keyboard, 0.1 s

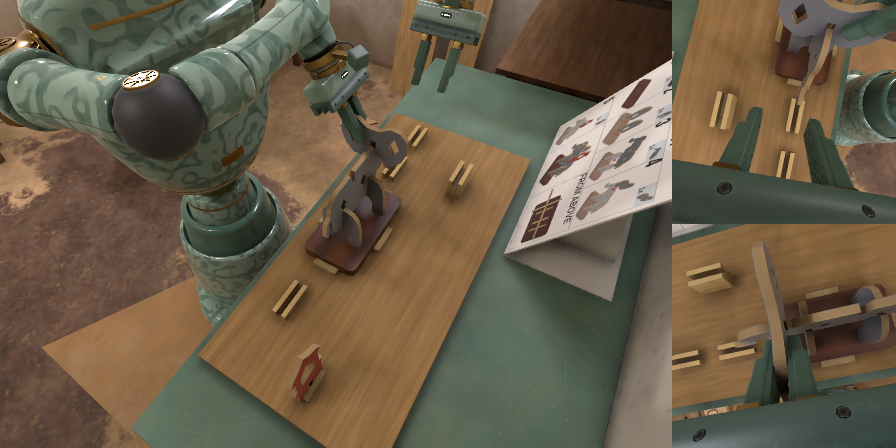R 21 481 551, 42 87 -26, -54 0 -84, 9. L 147 442 634, -26 87 -43, -85 1 53, 40. Camera 681, -4 81 59, 100 5 0

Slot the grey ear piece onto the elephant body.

R> x9
